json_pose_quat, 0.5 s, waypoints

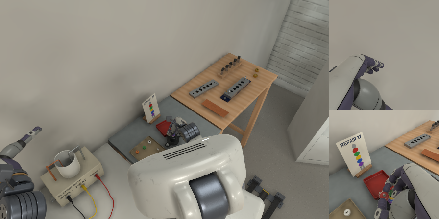R 416 -523 129, 55 14 -83, 25 -97 0, 6, tips 18 31 107, 19 60 109, 6 44 67, -10 41 60, -22 40 54. L 556 23 621, 51 -86 -3, -85 -50 -16, 96, tips 15 12 123, 21 -106 124, 4 -106 125, -13 -107 122, -28 -104 102. Base. Camera 22 145 1098, 37 -58 -73, -85 -53 0
{"right": {"position": [0.416, -0.523, 0.129], "rotation": [0.035, -0.948, -0.119, -0.292], "gripper": 0.006, "thumb": [0.018, 0.031, 0.107], "index": [0.019, 0.060, 0.109], "middle": [0.006, 0.044, 0.067], "ring": [-0.010, 0.041, 0.060], "little": [-0.022, 0.040, 0.054]}, "left": {"position": [0.556, 0.023, 0.621], "rotation": [0.296, 0.594, -0.404, 0.629], "gripper": 0.096, "thumb": [0.015, 0.012, 0.123], "index": [0.021, -0.106, 0.124], "middle": [0.004, -0.106, 0.125], "ring": [-0.013, -0.107, 0.122], "little": [-0.028, -0.104, 0.102]}, "base": [0.000, 0.000, 0.000]}

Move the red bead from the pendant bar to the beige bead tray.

{"right": {"position": [0.423, -0.422, 0.064], "rotation": [0.063, -0.933, -0.207, -0.287], "gripper": 0.002, "thumb": [0.018, 0.033, 0.106], "index": [0.019, 0.056, 0.107], "little": [-0.021, 0.040, 0.054]}, "left": {"position": [0.555, 0.024, 0.621]}}
